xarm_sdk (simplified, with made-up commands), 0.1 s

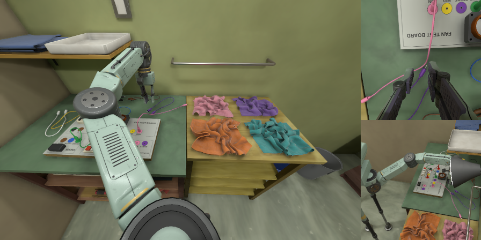R 838 53 128, -15 1 -99, 27 96 -3, 26. Base. Camera 237 -15 513, 72 -13 -69, -18 -98 0
arm.set_servo_cartesian([838.1, 53.2, 127.7, -178.4, -8.5, 164.0])
arm.set_gripper_position(187)
base.move(0.0, 0.0, 0.0)

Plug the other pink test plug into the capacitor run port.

arm.set_servo_cartesian([847.3, 53.5, 122.7, -178.7, -5.0, 182.0])
base.move(0.1, 0.2, 0.0)
